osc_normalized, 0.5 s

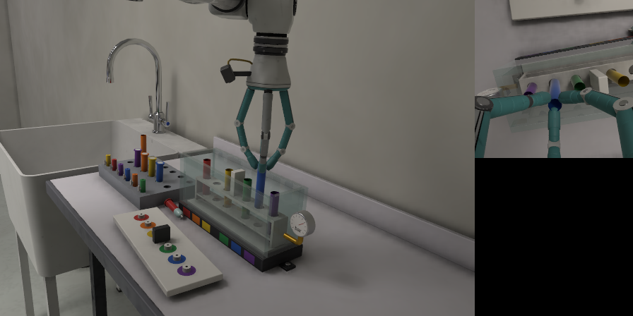R 494 -515 174, 1 0 -100, 82 57 0, 12, tips 0 -11 199, 11 7 199, -11 7 199. Base. Camera -109 -895 411, 77 56 -30, 60 -80 5

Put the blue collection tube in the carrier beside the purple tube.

[0.000, 0.003, -0.195, 0.000, 0.000, 0.000, 1.00, 0.000, 0.000, 0.000, 0.000, 0.000, 0.000, 0.000, 0.000, 0.000, 0.000, 0.000, 0.000]
